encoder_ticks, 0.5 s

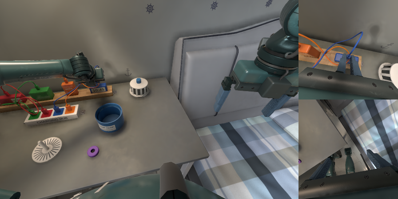R joints 109 52 -90 120 -72 97 -111, 369 -193 996, 0 0 -100, 0 -100 0, 110. L joints 94 54 -110 95 -132 58 -101, 610 347 856, 62 23 -75, 34 -94 0, 13. Torso joints 317. Base. Camera 111 11 1249, 71 10 -69, 14 -99 0
3291,2644,1026,3412,1228,3156,782,110,3119,2663,793,3125,547,2703,898,13,317,0,0,2048

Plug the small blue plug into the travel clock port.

3291,2643,1026,3411,1228,3156,782,110,3109,2659,791,3116,554,2698,893,0,317,0,0,2048
